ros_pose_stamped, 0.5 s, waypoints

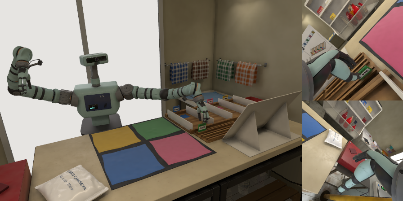R 441 -332 348, 0 0 -100, 100 0 0, 81, tips 13 -10 103, 18 89 104, 3 90 105. L 572 610 82, 0 0 -100, -98 -21 0, 24, tips 12 -21 105, 18 -58 105, 4 -57 105. Base. Camera 1601 64 589, -93 21 -31, 24 97 -5
right_pose: {position: {x: 0.4411, y: -0.3317, z: 0.3479}, orientation: {x: -0.707, y: -0.707, z: -0.001, w: 0.000}}
right_gripper: {position: 0.0806}
right_thumb: {thumb_x: 0.0126, thumb_y: -0.0104, thumb_z: 0.1033}
right_index: {index_x: 0.0178, index_y: 0.0890, index_z: 0.1043}
right_middle: {middle_x: 0.0034, middle_y: 0.0896, middle_z: 0.1053}
left_pose: {position: {x: 0.5719, y: 0.6099, z: 0.0824}, orientation: {x: -0.777, y: 0.630, z: -0.002, w: 0.000}}
left_gripper: {position: 0.0236}
left_thumb: {thumb_x: 0.0123, thumb_y: -0.0211, thumb_z: 0.1047}
left_index: {index_x: 0.0175, index_y: -0.0575, index_z: 0.1050}
left_middle: {middle_x: 0.0037, middle_y: -0.0571, middle_z: 0.1054}
base: {forward: 0.0000, left: 0.0000, turn_left: 0.000}

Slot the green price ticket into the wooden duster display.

right_pose: {position: {x: 0.4411, y: -0.3315, z: 0.3481}, orientation: {x: -0.707, y: -0.707, z: -0.001, w: 0.001}}
left_pose: {position: {x: 0.5727, y: 0.6103, z: 0.0518}, orientation: {x: -0.774, y: 0.633, z: 0.001, w: -0.002}}
left_thumb: {thumb_x: 0.0124, thumb_y: -0.0207, thumb_z: 0.1047}
base: {forward: -0.0001, left: 0.0001, turn_left: 0.000}
